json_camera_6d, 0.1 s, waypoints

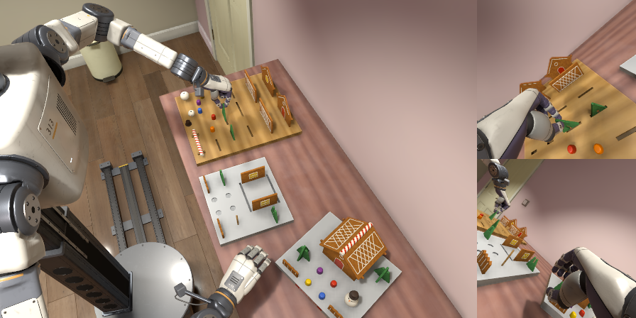R 36 269 988, 43 -3 90, 38 -90 -21, 30, tips 15 24 124, 21 69 126, 4 69 125, -12 70 122, -27 72 109. L -54 -198 1344, 7 59 81, -95 30 -13, 0, tips 15 -38 124, 16 -54 126, 6 -44 67, -10 -41 60, -21 -41 54. Base. Camera 1070, -7 -58 -81
{"right": {"position": [0.036, 0.269, 0.988], "rotation": [-0.820, -0.434, 0.372, 0.380, -0.900, -0.213], "gripper": 0.030, "thumb": [0.015, 0.024, 0.124], "index": [0.021, 0.069, 0.126], "middle": [0.004, 0.069, 0.125], "ring": [-0.012, 0.070, 0.122], "little": [-0.027, 0.072, 0.109]}, "left": {"position": [-0.054, -0.198, 1.344], "rotation": [0.314, 0.754, -0.577, -0.947, 0.296, -0.128], "gripper": 0.000, "thumb": [0.015, -0.038, 0.124], "index": [0.016, -0.054, 0.126], "middle": [0.006, -0.044, 0.067], "ring": [-0.010, -0.041, 0.060], "little": [-0.021, -0.041, 0.054]}, "base": [0.000, 0.000, 0.000]}

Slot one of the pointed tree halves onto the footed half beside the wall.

{"right": {"position": [0.035, 0.269, 0.989], "rotation": [-0.820, -0.434, 0.373, 0.380, -0.900, -0.213], "gripper": 0.030, "thumb": [0.015, 0.024, 0.124], "index": [0.021, 0.069, 0.126], "middle": [0.004, 0.069, 0.125], "ring": [-0.012, 0.070, 0.122], "little": [-0.027, 0.072, 0.109]}, "left": {"position": [-0.056, -0.209, 1.328], "rotation": [0.314, 0.754, -0.577, -0.947, 0.296, -0.127], "gripper": 0.000, "thumb": [0.016, -0.045, 0.122], "index": [0.017, -0.046, 0.123], "middle": [0.006, -0.044, 0.067], "ring": [-0.011, -0.042, 0.058], "little": [-0.021, -0.041, 0.054]}, "base": [0.000, 0.000, 0.000]}
